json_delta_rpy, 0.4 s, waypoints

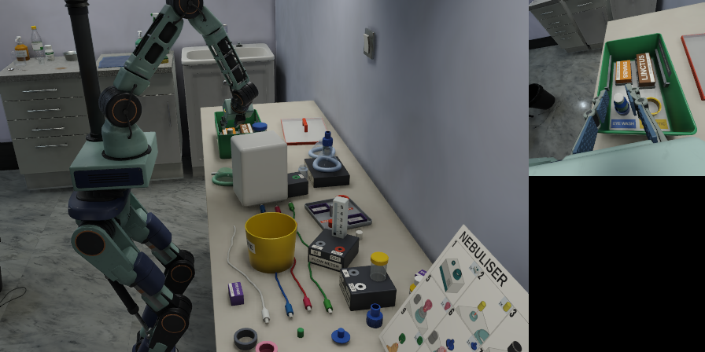R 353 362 119, -20 75 -64, 96 27 2, 39. Base. Camera 362 -1514 793, 6 90 -43, 100 -7 -2

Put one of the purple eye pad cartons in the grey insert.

{"arm": {"position": {"x": -1.9, "y": -0.6, "z": 154.4}, "rotation": {"roll": 0.0, "pitch": 0.0, "yaw": 0.1}}}
